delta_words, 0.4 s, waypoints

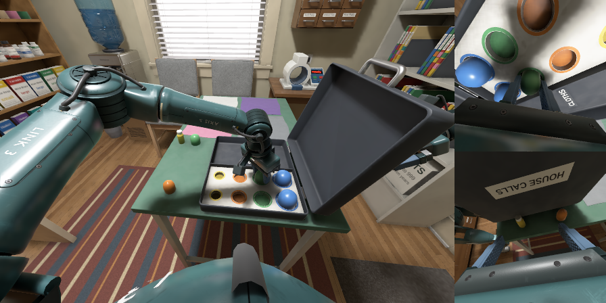R 400 283 328, -77 63 8, 11 0 99, 110. L 112 384 335, 22 97 14, -56 1 83, 37. Base. Head 6 40. Camera 421, 0 65 76, 100 0 0

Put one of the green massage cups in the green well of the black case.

R right 0 L down 2 close 1 B499500500
